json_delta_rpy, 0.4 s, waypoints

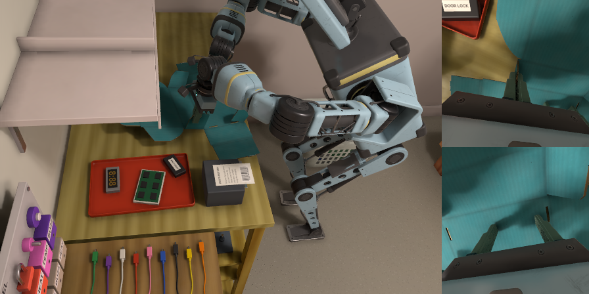R 579 -56 17, 27 7 -96, 26 -97 0, 79. L 616 119 62, 22 4 -98, 25 -97 2, 3. Base. Camera 690 1018 936, -13 -66 -74, -99 9 9

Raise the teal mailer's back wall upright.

{"right": {"position": {"x": 0.0, "y": 0.7, "z": -13.0}, "rotation": {"roll": -0.5, "pitch": 0.5, "yaw": -0.1}, "grip": 0.73}, "left": {"position": {"x": -26.5, "y": -5.4, "z": 4.3}, "rotation": {"roll": 4.9, "pitch": -16.2, "yaw": -0.5}, "grip": 0.00}, "base": {"forward": -0.1, "left": 0.0, "turn_left": 0.0}}
